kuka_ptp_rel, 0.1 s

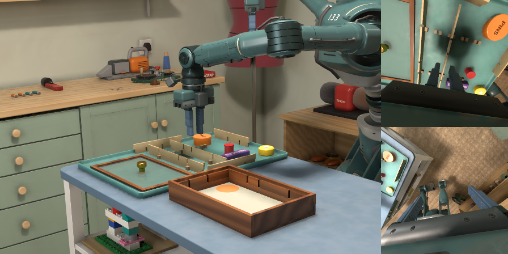R joints 138 53 -109 115 -56 97 -121, 355 -217 322, 0 0 -100, 0 -100 0, 110. L joints 97 40 -107 83 -84 78 -8, 531 237 88, 0 1 -100, -76 -65 0, 23. Torso joints 399. Base. Camera 412 1850 495, 8 -97 -24, -100 -7 -3

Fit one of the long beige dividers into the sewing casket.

R: PTP_REL {A1 -0.02, A2 -0.05, A3 -0.01, A4 -0.05, A5 0.00, A6 0.00, A7 -0.01}
L: PTP_REL {A1 -1.14, A2 0.11, A3 -0.13, A4 0.28, A5 -0.61, A6 -1.43, A7 0.39}
